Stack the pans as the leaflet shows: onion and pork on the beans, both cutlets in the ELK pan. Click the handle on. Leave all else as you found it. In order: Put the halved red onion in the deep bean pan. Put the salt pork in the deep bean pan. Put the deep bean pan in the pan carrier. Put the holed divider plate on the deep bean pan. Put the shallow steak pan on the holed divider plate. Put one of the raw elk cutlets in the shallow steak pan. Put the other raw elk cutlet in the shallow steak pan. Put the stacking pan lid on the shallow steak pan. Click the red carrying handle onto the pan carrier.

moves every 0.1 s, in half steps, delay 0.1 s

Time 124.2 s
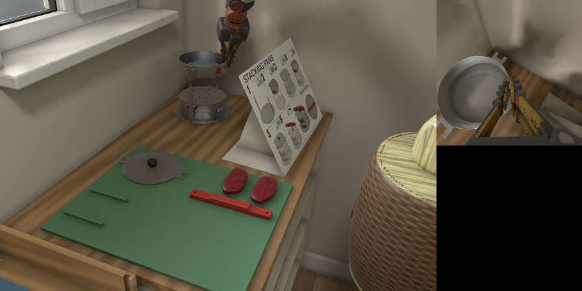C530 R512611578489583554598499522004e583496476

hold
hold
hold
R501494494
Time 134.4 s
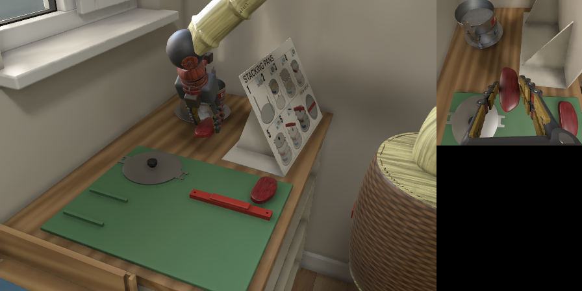C530 R498623494517585549595499469050e568499441

R464452587501496502500
R468454589501496502500
R471456594501496502500
R478460597503496500500
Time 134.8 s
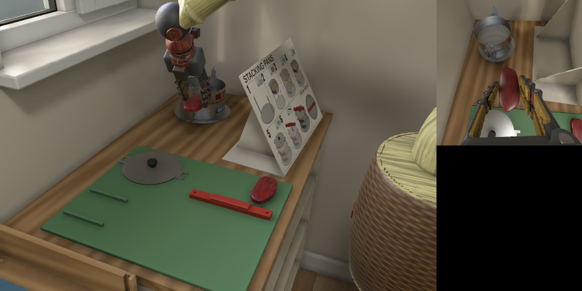C530 R489614513516586549596499471050e565499449

R484464599503496500500
R488468601
R494470602501496502500
R500476603
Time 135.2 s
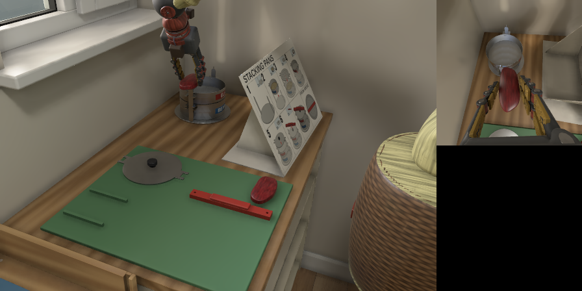C530 R485607537515586550596499473050e562502461

R504480603501496502500
R506488606503496500500
R508498605503496500500
R508516602501496502500
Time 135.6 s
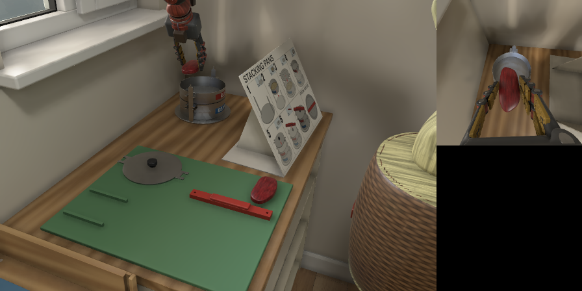C530 R485605560513586550597499476050e560507473

R508534595
R506556574504496502500
R503572549
R502564520503496500500
